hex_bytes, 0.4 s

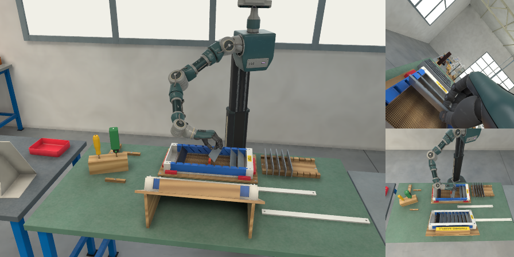R 126 821 1479, 54 83 -15, 84 -53 6, 0, tips 16 30 126, 21 44 118, 5 41 111, -12 68 121, -28 70 109. Base. Camera 926, 0 43 90, 100 0 0

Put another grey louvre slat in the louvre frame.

80582788E7BD918774FF7800800800800800800800800800800800800800800800800800800
